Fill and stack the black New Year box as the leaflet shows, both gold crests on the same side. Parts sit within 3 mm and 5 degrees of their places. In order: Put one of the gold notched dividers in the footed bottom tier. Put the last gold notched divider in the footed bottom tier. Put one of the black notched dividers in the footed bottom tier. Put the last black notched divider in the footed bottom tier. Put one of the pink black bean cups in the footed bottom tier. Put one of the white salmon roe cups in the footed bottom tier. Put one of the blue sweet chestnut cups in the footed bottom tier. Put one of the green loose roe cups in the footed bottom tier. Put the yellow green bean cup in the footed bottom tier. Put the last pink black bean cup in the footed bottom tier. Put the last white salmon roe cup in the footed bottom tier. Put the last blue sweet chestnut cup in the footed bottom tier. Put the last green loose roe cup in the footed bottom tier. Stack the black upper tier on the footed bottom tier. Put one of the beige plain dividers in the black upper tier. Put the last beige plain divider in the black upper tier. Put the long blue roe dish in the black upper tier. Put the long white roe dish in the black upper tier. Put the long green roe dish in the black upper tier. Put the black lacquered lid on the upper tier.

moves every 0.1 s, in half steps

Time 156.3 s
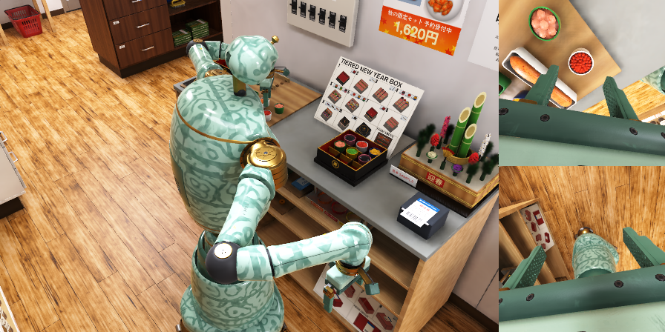C540 R551741406500600500423500436110e480690397 L510751664501600500481500402064e438684658

L500500500
hold
hold
hold
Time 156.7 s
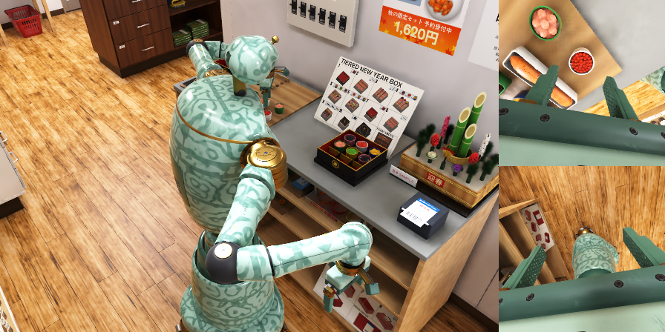C540 R552741406500600500423500436110e480690397 L510751664500600500481500402064e438684658

L500524500500500500497
L501550499500500500496
L501564499
L500566500
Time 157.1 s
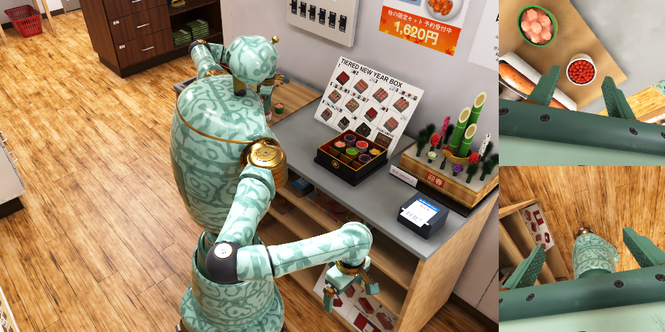C540 R552741406500600500423500436110e480690397 L510762664500600500481500402060e441685659

L500552500500500500500
L500534500
L499516499
L499504499
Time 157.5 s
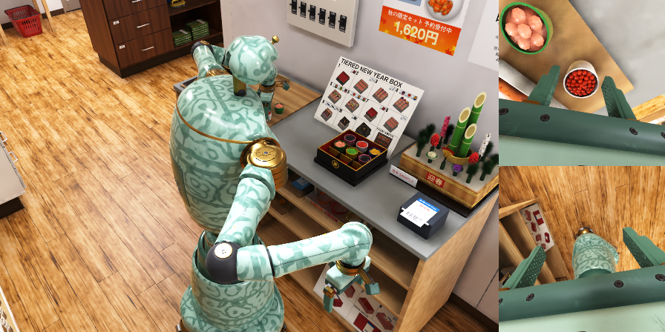C540 R552741406500600500423500436110e480690397 L510768664500600500481500402060e443687660

hold
L500500500500500500482
hold
hold
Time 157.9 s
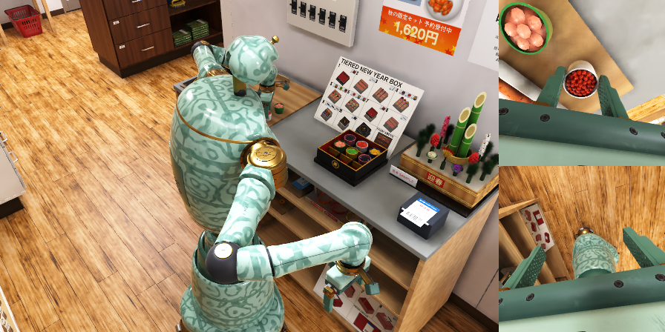C540 R552741406500600500423500436110e480690397 L510769664500600500481500402046e443687660

hold
hold
L499498501500500500495
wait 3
L503472497
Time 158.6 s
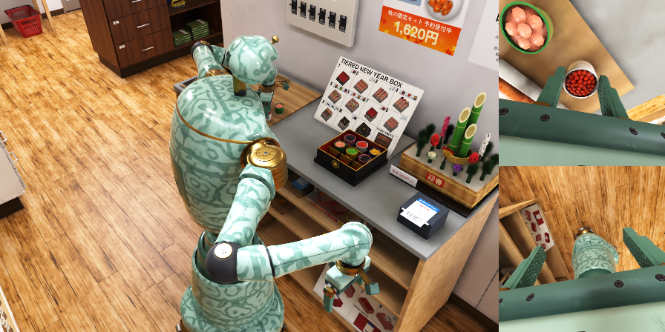C540 R552741406500600500423500436110e480690397 L510768664500600500481500402046e443687660

L509448489
L526440463500498500500
L546448441
L559466426499498501500
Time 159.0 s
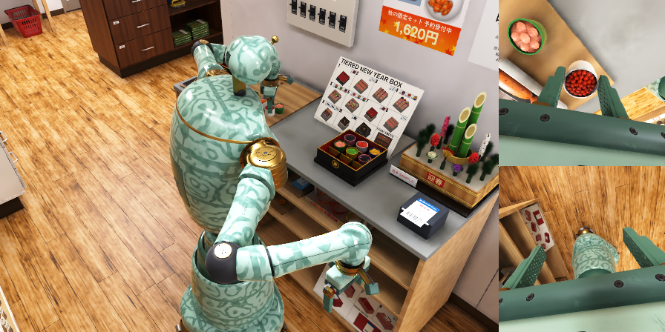C540 R551741406500600500423500436110e480690397 L516757657500600500482500402046e445686660

L565482417499496501500
L566490413e586514511
L566490413500498500500e590512507
L567488414500496500500e593512501
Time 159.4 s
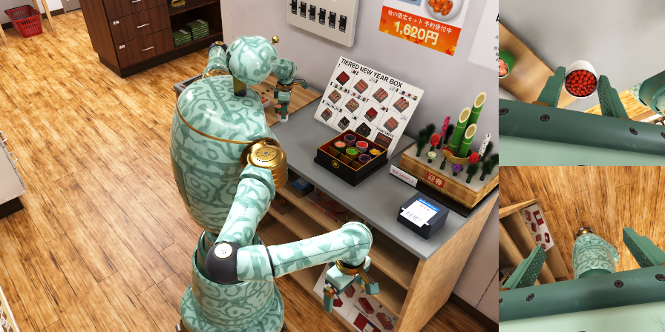C540 R552741406500600500423500436110e480690397 L530754639500600500484500401046e462690662

L567490414
L566488416500498500500
L565488414500496500500
L567490414
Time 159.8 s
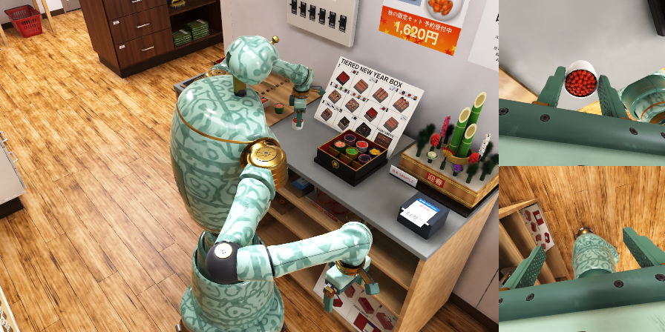C540 R552741406500600500423500436110e480690397 L545752620499600500487500401046e485692659

L567490414500496497500
L566488413
L567488414499498499500
L566490416499496499500
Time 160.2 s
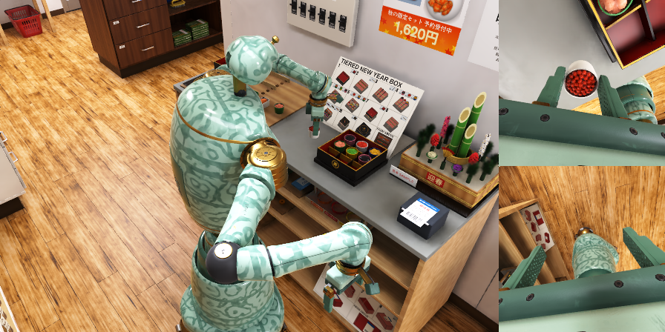C540 R552741406500600500423500436110e480690397 L558750603500600500489500401046e507691650

L563490419
L550490434499498499500
L539492451
L521496473
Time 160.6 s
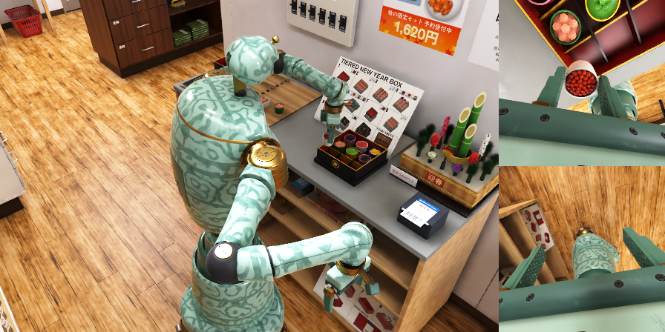C540 R552741406500600500423500436110e480690397 L570748587499600500491500400046e521690638

hold
hold
hold
L501518501
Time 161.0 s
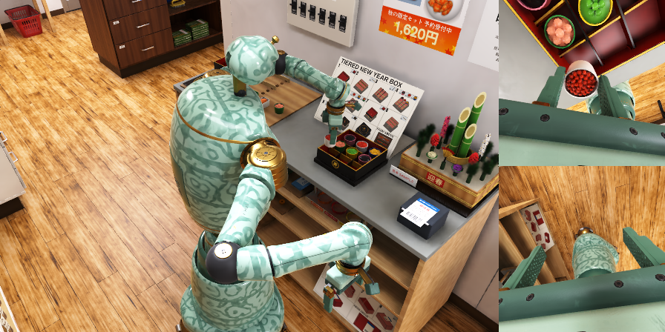C540 R552741406500600500423500436110e480690397 L572748585500600500491500400046e521690637

L501536501
L501548501
L500550500501500499500
L500544500
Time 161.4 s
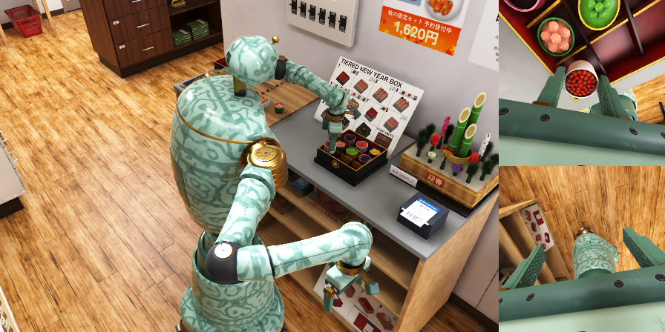C540 R552741406500600500423500436110e480690397 L572756585500600500491500400046e521696636

L500534500
L499526499500500500500
L497520500
L499510501
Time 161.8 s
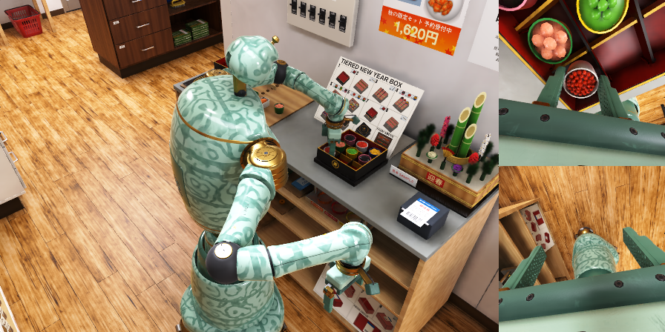C540 R552741406500600500423500436110e480690397 L572764585500600500491500400046e521700636

hold
hold
L500504500500500500510
L500504500500500500505
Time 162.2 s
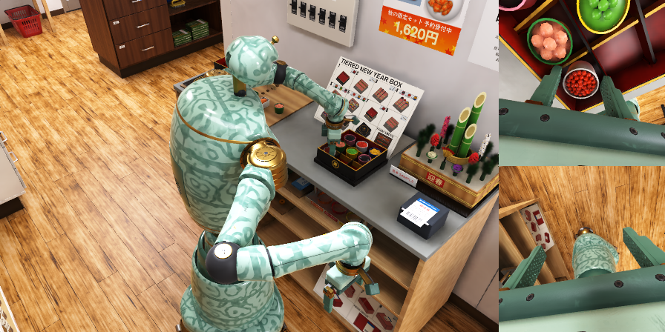C540 R551741406500600500423500436110e480690397 L572764585500600500491500400053e521700636

hold
hold
hold
hold
L500474500
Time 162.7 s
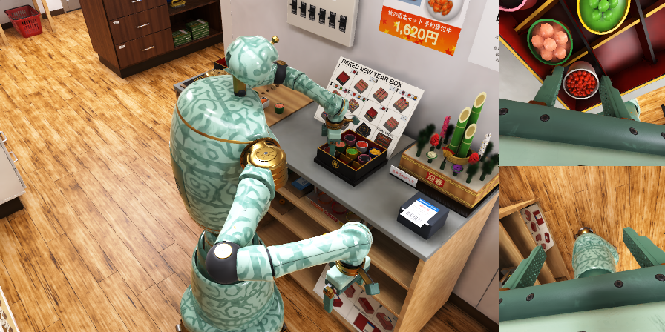C540 R552741406500600500423500436110e480690397 L572764585500600500491500400051e521700636

L496446504
L483428522
L466426542500498500503
L450454563
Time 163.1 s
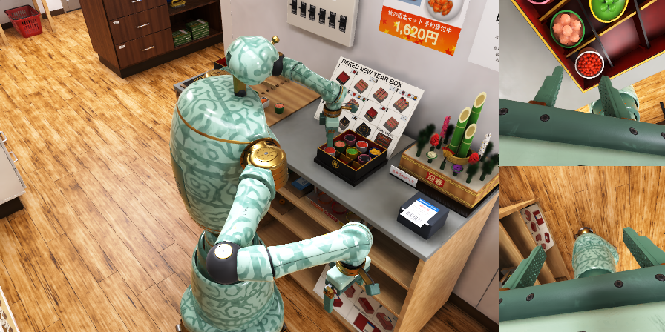C540 R552741406500600500423500436110e480690397 L569751590501600500492500400052e517691641

L437484579
L431498587
L430500588500498503500
L430500588
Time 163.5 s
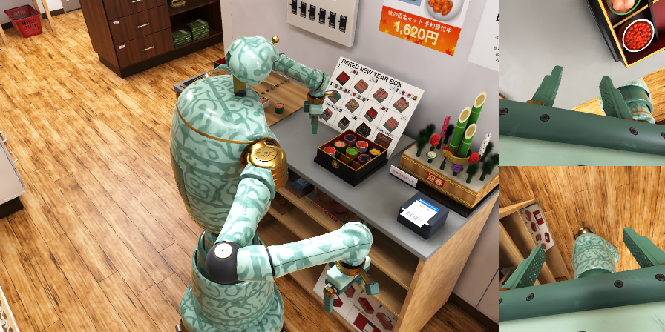C540 R552741406500600500423500436110e480690397 L555749608501600500493500400054e499690654

L430502588501498501500
L430502588501498501503
L430502586501498501504
L430502586
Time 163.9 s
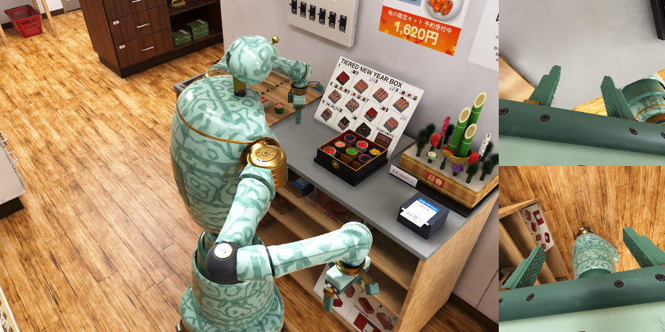C540 R552741406500600500423500436110e480690397 L540749627500600500494500400058e476689661

L431502587
L430502588499498501500
L431502587
L431502587500498500500
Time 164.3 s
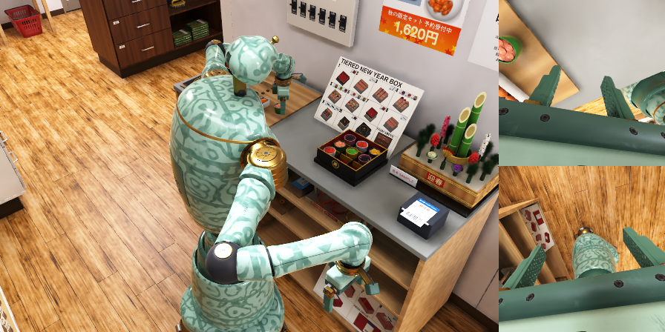C540 R552741406500600500423500436110e480690397 L525750646500600499495499400058e454687662

L433500586503498500504
L433500586501498501500
L431502587
L433502588500498500500
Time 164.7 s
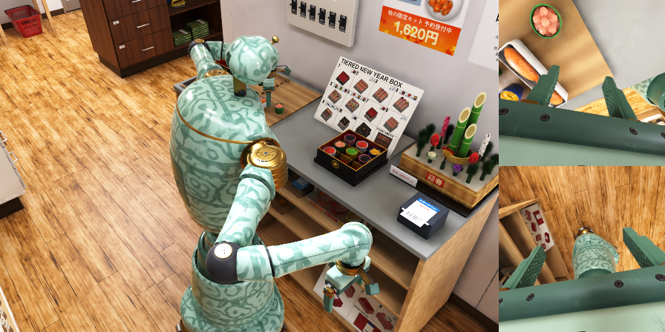C540 R552741406500600500423500436110e480690397 L510750665500600500496500400062e439685658

L434502587
L433500586
L433500586503498500503e470498487
L431502587e479500490
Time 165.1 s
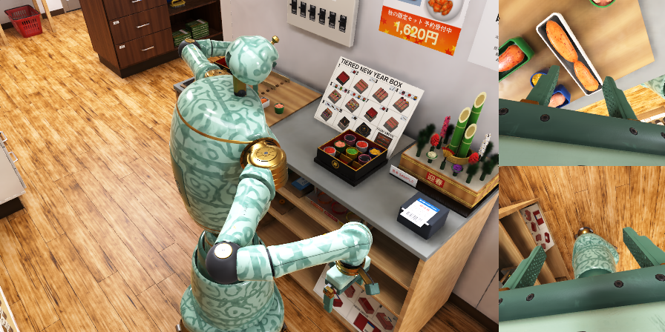C540 R552741406500600500423500436110e480690397 L495750684500600500497500400062e430683655

L434502584500498500504e483502491
L447500569
L463500551
L480500528
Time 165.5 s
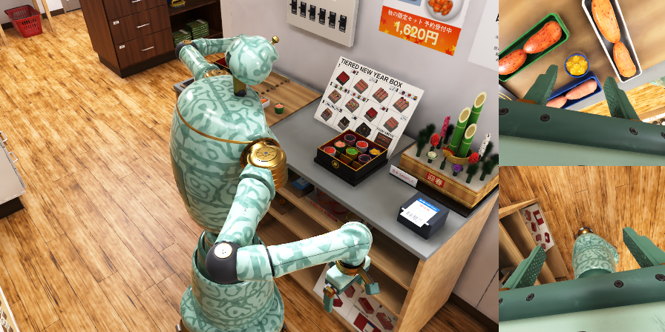C540 R552741406500600500423500436110e480690397 L483751699500600499498499400066e428683654

L494500508
hold
hold
hold
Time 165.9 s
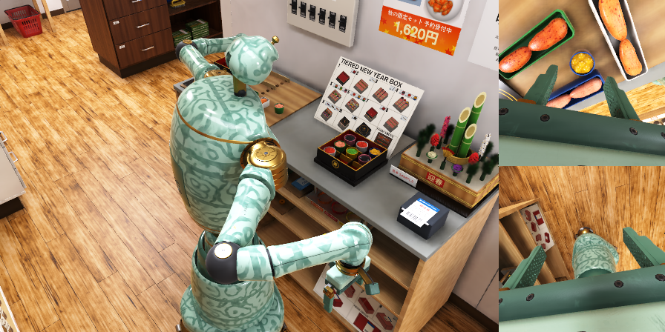C540 R551741406500600500423500436110e480690397 L482751700500600500498500400066e428683654

hold
hold
L500500497
hold
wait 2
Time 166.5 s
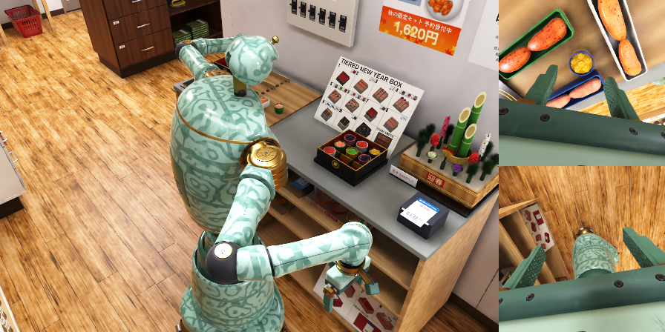C540 R551741406500600500423500436110e480690397 L483751700500600500498500400066e428683654

L499524499501500499496
L499548499501500499494
L499564499
L497566500
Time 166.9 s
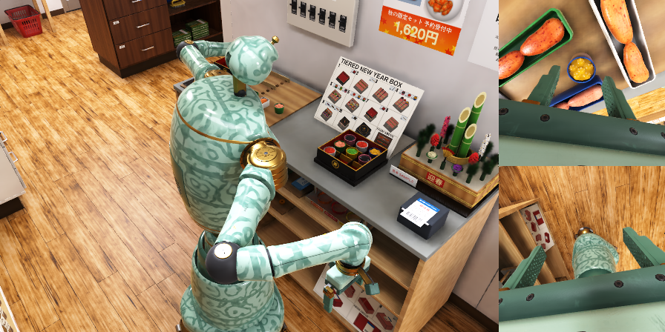C540 R551741406500600500423500436110e480690397 L482760699500600500498500400060e429684654

L497552500
L500534500
L500516500
hold
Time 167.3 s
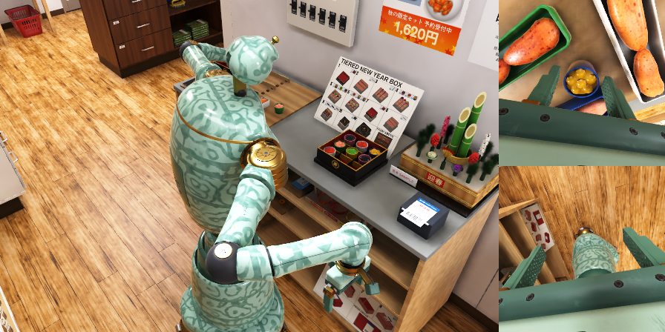C540 R552741406500600500423500436110e480690397 L482768700500600500498500400060e432684656

hold
L500498500500498500482
hold
hold
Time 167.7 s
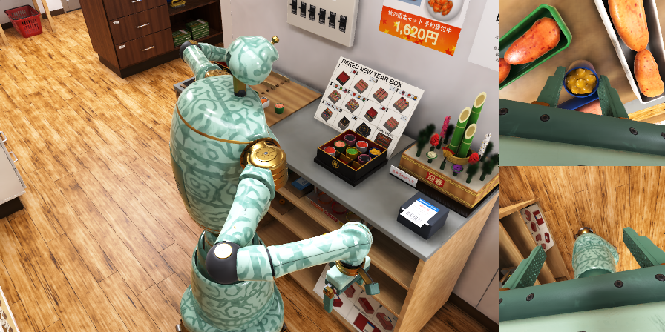C540 R552741406500600500423500436110e480690397 L482768700500600500499500400046e432684656

hold
hold
L500500500500500500495
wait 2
L501472499
L504444493
L519430473
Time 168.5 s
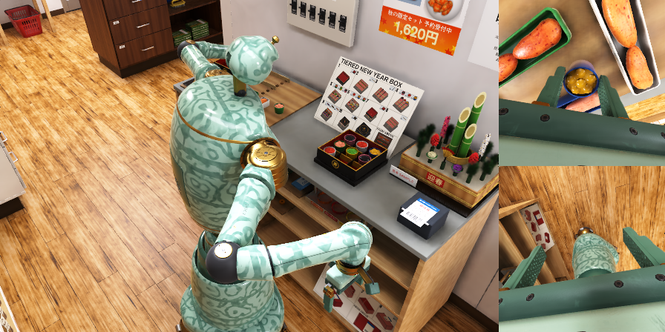C540 R552741406500600500423500436110e480690397 L483760698501600500499500400046e430683655

L539436451e490498496
L554458430e500504500
L565482417499498501500
L569494413
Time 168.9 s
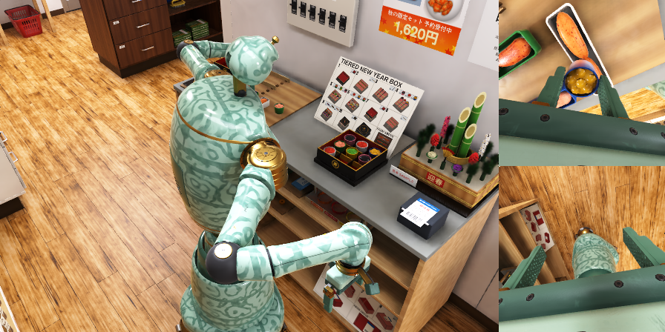C540 R552741406500600500423500436110e480690397 L493753685500600501500501400046e429683654

L572496410499498501500
L570496409
L567496412499498499500
L570496412499498499500
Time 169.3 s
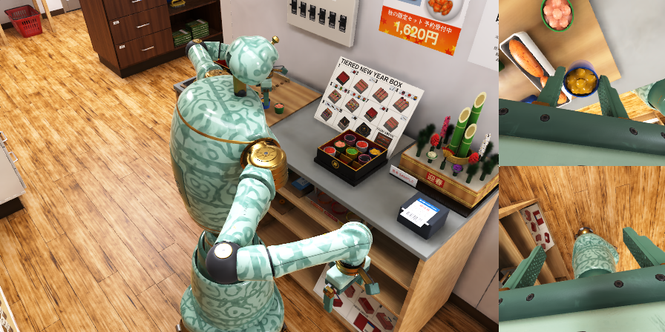C540 R552741406500600500423500436110e480690397 L511752664500600501502501400046e438684658

L570496412
L569494413499498501500
L569494413
L569494413500498500500e589510511
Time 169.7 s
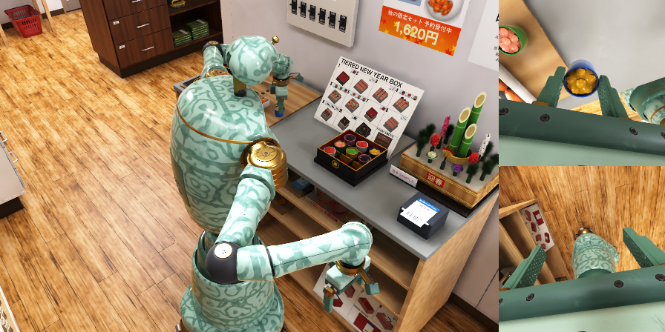C540 R552741406500600500423500436110e480690397 L526751645499600500503500400046e454689662

L567496414e592504505
L569494413499498499500
L570494412499498499500
L569496413500498500500
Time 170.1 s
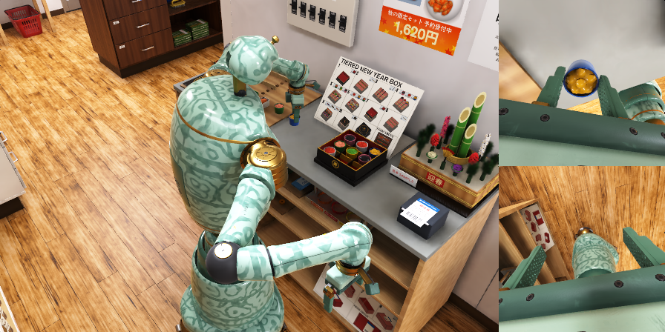C540 R552741406500600500423500436110e480690397 L541750626500600500505500400046e476690661

L567496414500498500500
L569494413
L570494412499498499500
L569494413
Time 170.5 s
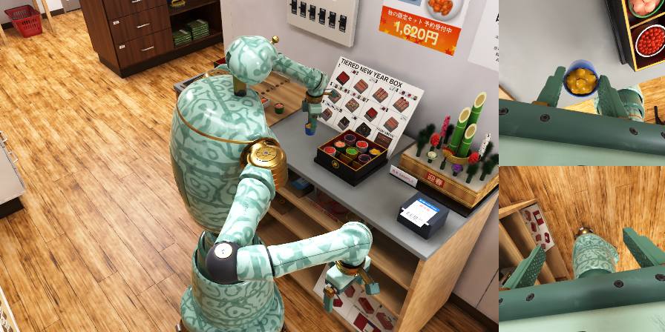C540 R552741406500600500423500436110e480690397 L557749606499600501506501400046e499690654

L569494416500498497500
L570494414500496497500
L570494412
L569494413499498499500
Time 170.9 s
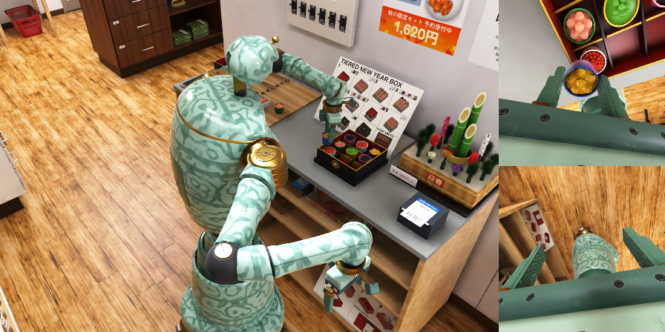C540 R552741406500600500423500436110e480690397 L572748587499600501508501400046e518689640

L567496417
L554496433
L540496450
L523496475499498499500
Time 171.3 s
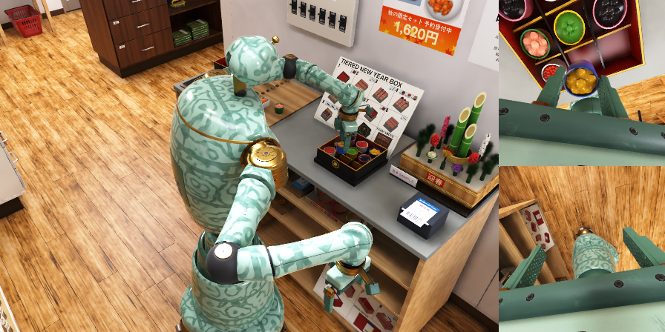C540 R552741406500600500423500436110e480690397 L582748574499600500509500400046e531689625

hold
hold
hold
hold
hold
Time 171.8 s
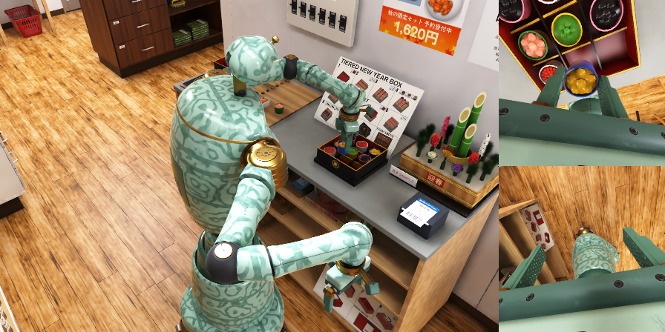C540 R552741406500600500423500436110e480690397 L583748574500600500510500400046e531689624

L499500501
hold
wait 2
L497516500
L496536499
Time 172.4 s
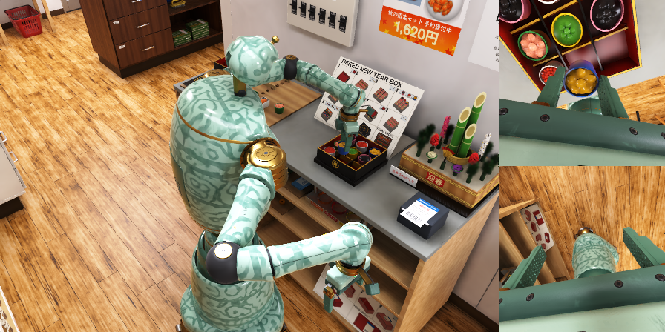C540 R552741406500600500423500436110e480690397 L583749574500600500510500400046e531690625

L497548497
L499550499
L499542499
L500532500
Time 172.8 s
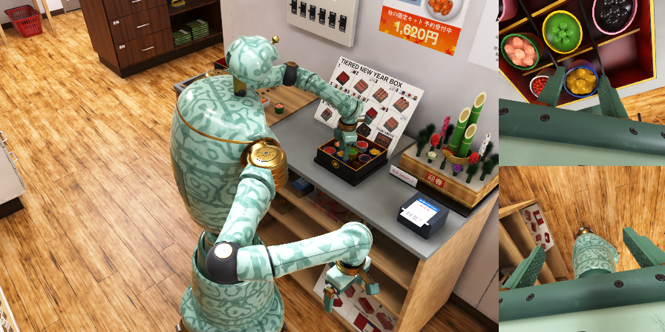C540 R552741406500600500423500436110e480690397 L582760573499600500510500400046e531696624

L499526501
L497520500
L500510500
hold
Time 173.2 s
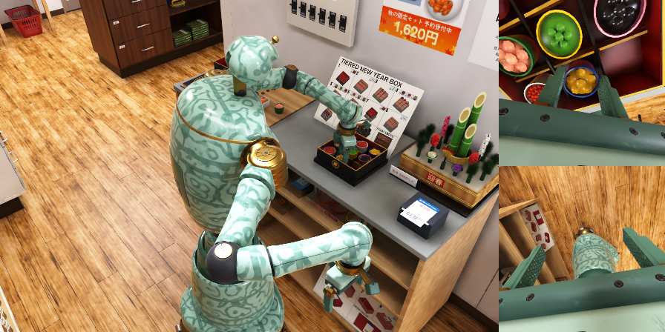C540 R551741406500600500423500436110e480690397 L582764573500600500510500400046e531699623

hold
hold
L499504501500502500510
L499504501500502500505
hold
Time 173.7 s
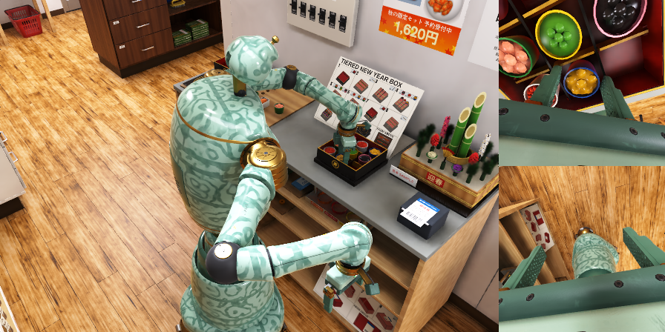C540 R552741406500600500423500436110e480690397 L582764573500600500509500400051e531699623

hold
hold
hold
L500472500
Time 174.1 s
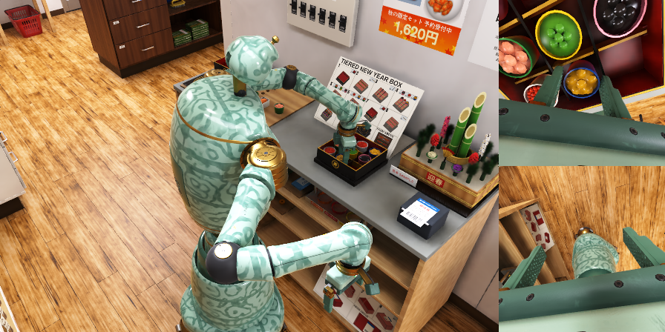C540 R552741406500600500423500436110e480690397 L582764574500600500509500400051e530699623

L497444503
L486428522
L471430548500500500503
L460454573500502500500
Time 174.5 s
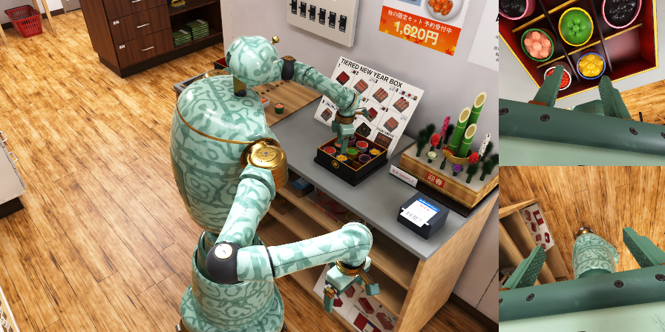C540 R552741406500600500423500436110e480690397 L580753577500600500509500400051e528690630

L451484587e438498574
L445500596500502500500
L442504598501504501500
L444502597
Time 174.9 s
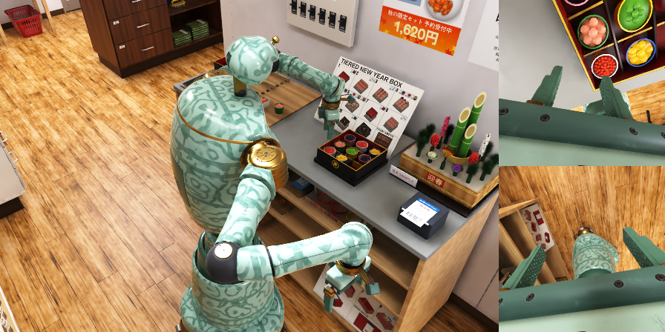C540 R552741406500600500423500436110e480690397 L568749598501600500506500400054e513690645

L444502597500502503503
L445502596499502501500
L444504597499504501503
L445502596
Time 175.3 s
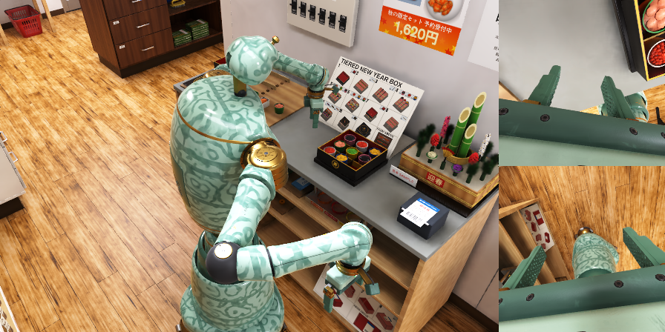C540 R552741406500600500423500436110e480690397 L558749617501600500505500400059e494691657

L447502594501502501500
L445502596501502501500
L447502594500502500503
L445502596500504500500
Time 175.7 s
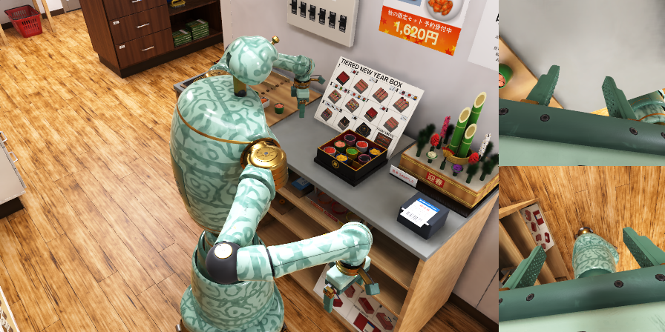C540 R552741406500600500423500436110e480690397 L544750641500600500502500400062e475690662

L445502593
L447502594503502500500
L447502594503502500503
L445502596500502500500
